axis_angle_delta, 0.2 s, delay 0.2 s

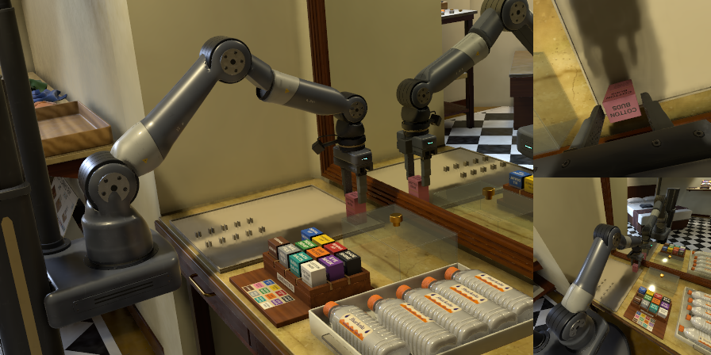R 649 -60 80, 0 0 -100, 7 100 0, 56. Base. Camera -308 -1479 700, 43 85 -31, 87 -48 -10

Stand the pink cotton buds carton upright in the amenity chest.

position: 0.0 0.0 -0.1; rotation: 0.56 -0.77 -0.31 0.5; gripper: 3.8
base: 0.0 0.0 0.0
